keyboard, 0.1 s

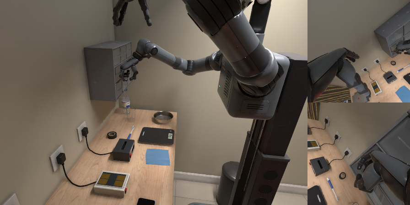R -142 318 1027, -1 100 -1, -94 -1 -34, 4, tips 17 32 107, 25 61 109, 6 44 75, -13 40 67. L -76 4 758, 0 100 0, 99 0 -14, 96, tips 17 13 122, 29 -106 123, 6 -107 125, -18 -107 121. Camera 1491, 1 40 92, 100 -2 0

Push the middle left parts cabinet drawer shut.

R> d9 f5 z6 thumb 0 -4 0 index 1 4 0
